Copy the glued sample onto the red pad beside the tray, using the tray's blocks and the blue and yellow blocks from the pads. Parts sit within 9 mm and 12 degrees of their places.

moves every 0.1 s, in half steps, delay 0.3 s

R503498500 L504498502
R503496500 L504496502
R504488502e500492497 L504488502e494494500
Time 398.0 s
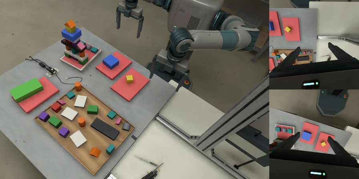C555 R513688483500600500588500452128e464635551 L557678384500600500587500451128e637623413

R504476502e500480497 L503476500e494484500
R504464502e500466497 L503464500e494470500
R504452502e500456497 L504452502e494458500
R503442500e502448496 L503442503e493450501
R501430501e502442496 L503430503e490444504
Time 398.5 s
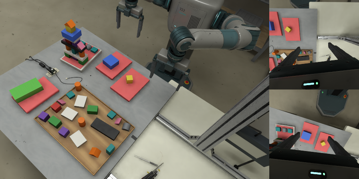C555 R513686483500600500588500452128e464634551 L557676384500600500587500451128e637622413

R501432501e502442496 L501432501e491446502
R501434501e502442496 L503434500e491444502
R503438500e500444494 L503440500e494446500
R503440500e500442494 L504442502e494446500
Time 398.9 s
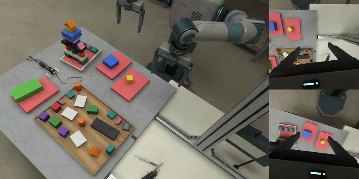C555 R513676483500600500588500452128e464625551 L557666384500600500587500451128e637614413

R503440500e500442494 L504442502e494446500
R504440502e500442497 L504440502e494446500
R504438502e500442497 L504438502e493446501
R504442502e500444497 L504440502e494448500
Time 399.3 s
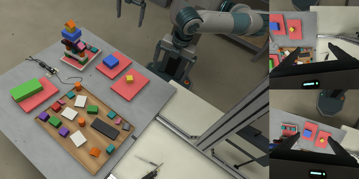C555 R513666483500600500588500452128e464616551 L557656384500600500587500451128e636604413

R503442500e499446496 L503442500e493448501
R503440500e499446496 L503442500e493448501
R503440500e500446494 L503442500e493448501
R504442502e499446496 L504444502e494450500
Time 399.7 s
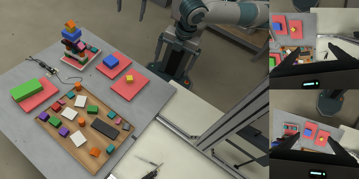C555 R513657483500600500588500452128e465606551 L557647384500600500587500451128e636595413

R504442502e500444497 L504442502e494448500
R504442502e500444497 L504442502e494448500
R503442500e500444497 L504442502e493448501
R501442501e499448496 L504442502e493450501
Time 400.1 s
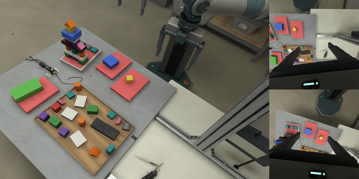C555 R513648483500600500588500452128e464597551 L557638384500600500587500451128e636585413

R501444501e499448496 L504444502e493450501
R504444502e499448496 L504444502e494450500
R504446502e499446496 L504446502e494450500
R504452502e499448496 L504452502e494452497
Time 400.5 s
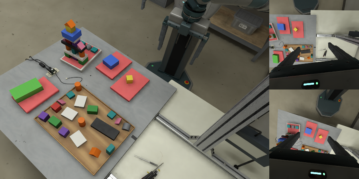C555 R513639483500600500588500452128e465588551 L557629384500600500587500451128e636576413

R504462502e499458496 L504462502e494462497
R504474502e499472496 L504476502e494476497
hold
hold
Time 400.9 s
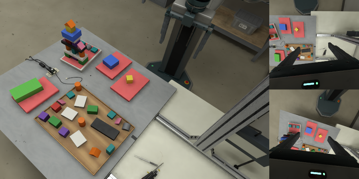C555 R513632483500600500588500452128e464579551 L557621384500600500587500451128e637567413

R503496500
hold
hold
hold
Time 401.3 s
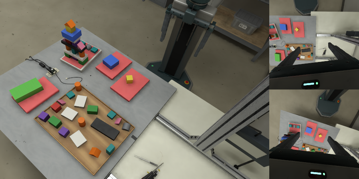C555 R513629483500600500588500452128e464576551 L557619384500600500587500451128e637564413

hold
B501496503
B503490509
B506481517
B509473524
B512464532
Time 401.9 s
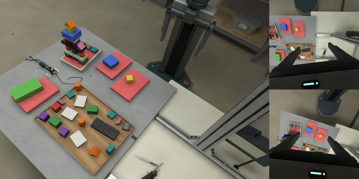C555 R513629483500600500588500452128e464576551 L557619384500600500587500452128e637564413

B515457538
B518451544
B520446549
B522441554
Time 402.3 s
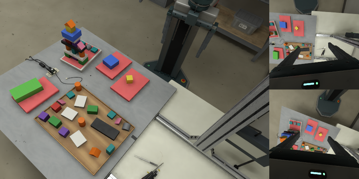C555 R507628478500600500591500458128e453576542 L558619381500600500590500457128e635564416

B523437557
B524434559
B525432561
B526431563
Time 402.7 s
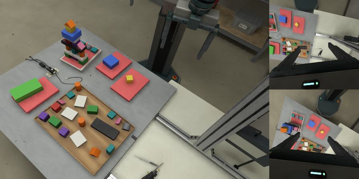C555 R494629465500600500596500470128e433576522 L558619377500600500595500470128e630564421

L503498501 B526432563
B525433561
B524435559
B523438556
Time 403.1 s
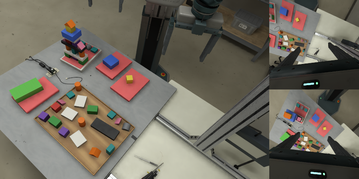C555 R481629447500600500599500487128e411576492 L559619371500600500599500487128e623564427

B521443552
B519448547
B516453542
B514460536
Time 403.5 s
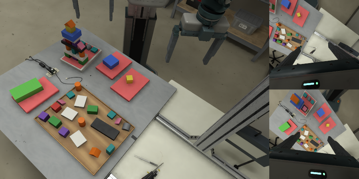C555 R473629429500600500600500503128e395576460 L562619366500600500600500502128e615564432

B511468529
B508476522
B505484515
B503492507
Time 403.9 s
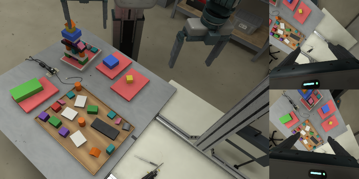C555 R467629412500600500599500517128e387575435 L564619362500600500599500517128e609564434

hold
hold
hold
hold
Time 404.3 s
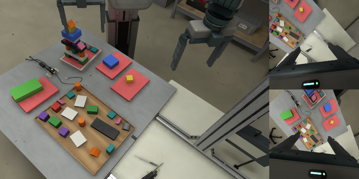C555 R466629406500600500598500521128e385575425 L565619360500600500598500521128e607564435

hold
E497504
E487519
E475536
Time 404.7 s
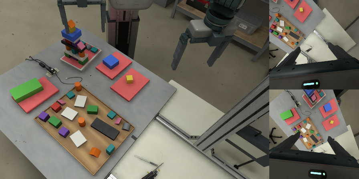C555 R467628406500600500598500521128e385576425 L566619361500600500598500521128e606564435

E471542
E478532
hold
hold
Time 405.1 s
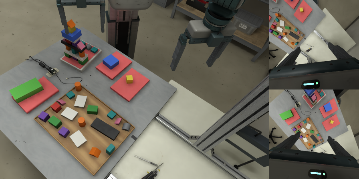C555 R466629406500600500598500521128e385576425 L565619360500600500598500521128e606564435

hold
hold
hold
hold
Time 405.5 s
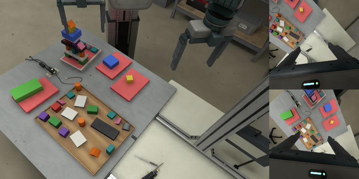C555 R466629406500600500598500521128e385576425 L565619360500600500598500521128e606564435

R493508495 L496508517
R481522482 L488518530
R467540468500504500500 L476534548
R456552456500508500500 L466544561
R444566443500514500500 L458558576
R434578432498520500500 L450570590
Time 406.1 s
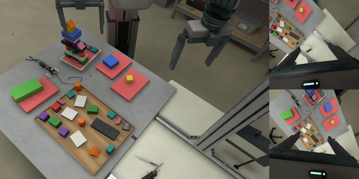C555 R465630405500600500598500521128e384577425 L565620362500600500598500521128e607564435

R425588425498526500500e466554519 L445578600e532510510
R421594422498528502460e468550518 L442582605
R420594420498530502460 L440582607500502502500
R420596420498530502460 L440582609500502502460
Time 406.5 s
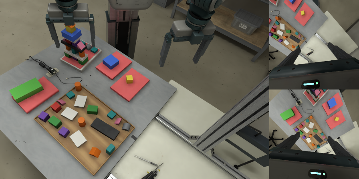C555 R457640396501600501599499515128e379585427 L558628372501600500598500521128e614565438

R422596420498532500486 L440584609502502502460
R423600422498532500500 L440584609502502502460e490518487
R427606427496532501500 L440584607502502502467e479516483
R432612433496532503500 L440584607
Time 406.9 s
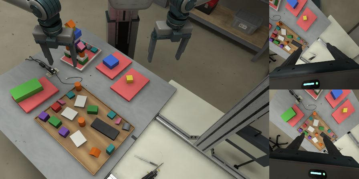C555 R443657381500600501600500497074e374593430 L547644391500600499598500520098e617566439

R440620442496530503500 L442586605
R448626447498530500500e512538482 L443590603
R457632453498530500500 L447596596
R464636459498532500500 L452604589
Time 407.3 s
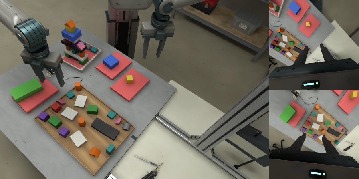C555 R431675369500600501598500479074e372601431 L537658408500600499598500520055e615568437

R469640468496532501500 L457614581500502500500e439556456
R476644475496532501500 L462622574e439566456
R481642482496530501500 L466628563e439578456
R488638487498526500500 L471632556e444594459
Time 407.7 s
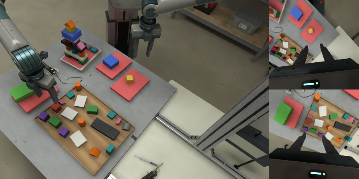C555 R423696362500600501593500463074e374607428 L528674422500600500598500520055e608573431

R495622491498520500500 L478636545e453604464
R497606494498514500500 L483638537e457612469
R500582498 L488638528500502502500e463614477
R500558500 L491632521
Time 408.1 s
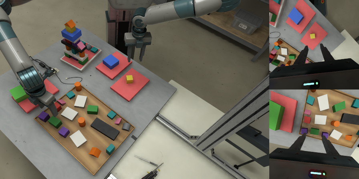C555 R420720358500600501586500449074e378616425 L523695432501600500598499519055e598585424

R500534502 L494618517
L496602513
L499578506
R502498502 L501558504
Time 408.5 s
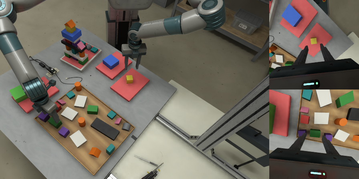C555 R420733358500600500583500445074e381623422 L520717436500600500598500518055e591602420

L500534502
hold
hold
hold
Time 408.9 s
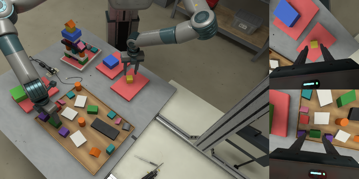C555 R420735358500600500583500445074e382624422 L520730437500600500598500518055e589615419

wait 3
R503494504 L503498504
hold
R503494504
L503498504
R503496504
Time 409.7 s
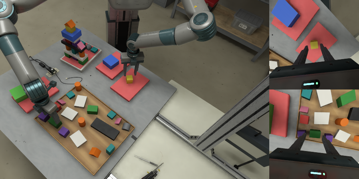C555 R420735358500600500583500445074e382624422 L520731437500600500598500518055e589617419

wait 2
R504510501500498502497 L502512500
R504526499500496502500 L502526500500502500500
R506544497 L502544500500504500500
R504556497500496500500 L502554500e486538502
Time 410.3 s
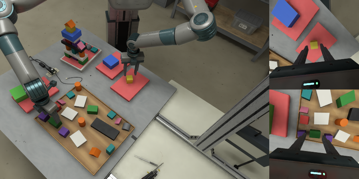C555 R420734358500600500583500445074e382624422 L520731437500600500598500518055e589617420

R504558499 L502558500e488544504
R502554502 L502554502e499554508
R501542504 L502542502e508556511
R503530504 L502532502e516552512
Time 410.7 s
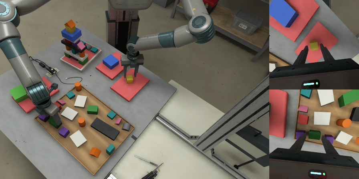C555 R420740357500600500584501446071e384627420 L520737437500600500599500517055e588622420

L502518502e511536509
Le507520505
R500500502
hold
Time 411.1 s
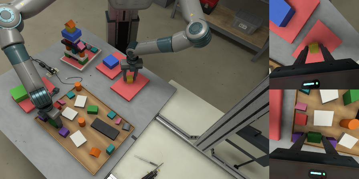C555 R420748357500600501585500447071e387631419 L520744437500600500599500516055e589630421

hold
R502498502498500500460 L502498502500500500460
R502496502498500500460 L502498502500500500460
R503496504500500500460 L502500502500500500462
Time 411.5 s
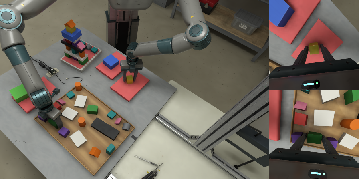C555 R420749357500600500585500447071e387632419 L520746437500600500599500516055e590632422

R501496504500500500490
R500496502500500500490
R502498502500500500490
hold
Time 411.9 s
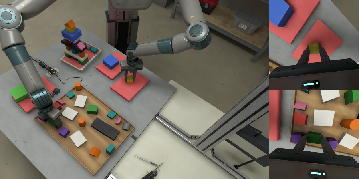C555 R420749357500600500585500447057e387632419 L520746437500600500599500516038e590632422

hold
R500494502 L501496504
R500480502 L501482504
R501460504 L502466502
R505432505 L510442497
R513412508500496500500 L523430491
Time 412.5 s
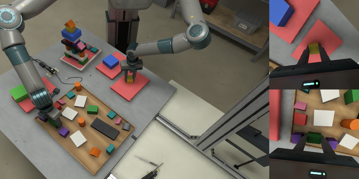C555 R420750357500600500585500447057e387632419 L520746437500600500599500516038e590632422

R539404521500488500500 L549424477
R568408537500478502500e494452497 L578432463
R596430553500466502500 L604450449
R614452563500456500500 L617466442
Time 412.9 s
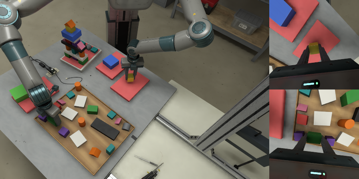C555 R421743357500600500585500447057e384628420 L521741436500600500599500516038e592627421

R620476568502450500500 L625484437
R620490568502448500500 L624494435e611488547
R620500568502448500500 L627504436e608500552
R620504568502448500500 L627508436e602508555
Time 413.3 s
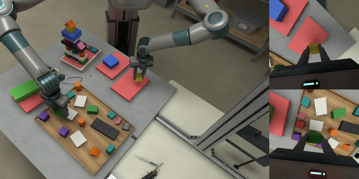C555 R434729364499600499592500461057e383621420 L535730429500600500599500516038e606616424

R622508568500446500500 L629512436e597524559
R622510568500446500500 L626512436498500498500e589520558
R622510568500446498500 L628512436
R622510568502448498500 L628512436
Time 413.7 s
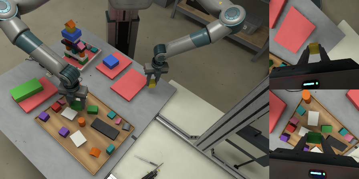C555 R450728373499600500599501486057e389621415 L553730419500600501599500516038e624614432

R620510568502448500500e592516451 L626512436
R620510568500448500500e600516452 L625514436
R620512568500448500500e609514453 L621514437
R622510568500448498500e611518458 L617516442
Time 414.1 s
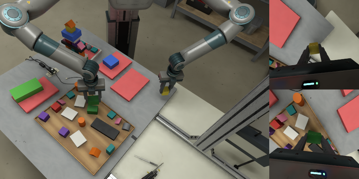C555 R473730385500600499598500520057e400624408 L576732407500600500599500516038e637616441

R622512566500448498500e616524464 L602518448
R620512568500448498500 L587518458
R618514567500448500500 L564520467
R616516565500452500500 L545518478
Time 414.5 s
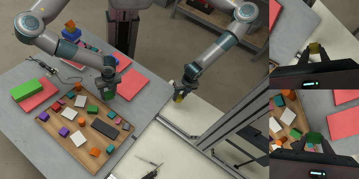C555 R492733396500600500588501547057e417626400 L595735397500600500599500516038e644617446

R605518560500462500500 L525514489
R592520552500474498500
R570522541500486498500
R548522530
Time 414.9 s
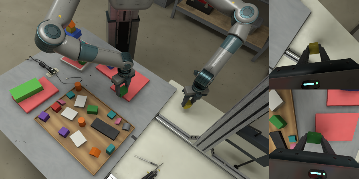C555 R509735405500600500573500568057e436630396 L607738391500600500599500516038e646620448

R527516519
R511508509
hold
hold
